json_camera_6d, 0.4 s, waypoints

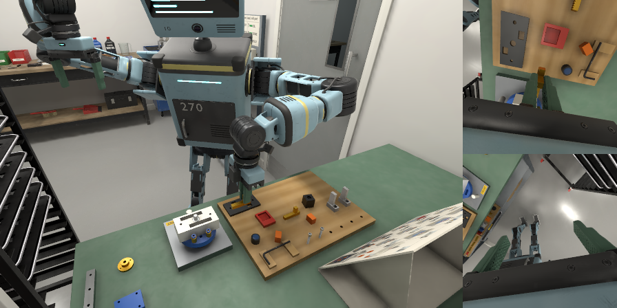R -427 -202 691, 0 85 52, -98 -10 17, 110. L 40 125 699, 0 85 53, 44 47 -76, 10. Base. Camera 603, 0 -85 -53
{"right": {"position": [-0.427, -0.202, 0.691], "rotation": [-0.191, 0.515, -0.836, -0.981, -0.097, 0.165], "gripper": 0.110}, "left": {"position": [0.040, 0.125, 0.699], "rotation": [0.896, -0.238, 0.375, 0.444, 0.473, -0.761], "gripper": 0.010}, "base": [0.000, 0.000, 0.000]}

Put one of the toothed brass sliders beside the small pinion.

{"right": {"position": [-0.427, -0.201, 0.692], "rotation": [-0.192, 0.517, -0.834, -0.981, -0.097, 0.165], "gripper": 0.110}, "left": {"position": [-0.045, 0.133, 0.654], "rotation": [0.896, -0.236, 0.377, 0.444, 0.472, -0.761], "gripper": 0.000}, "base": [0.000, 0.000, 0.000]}
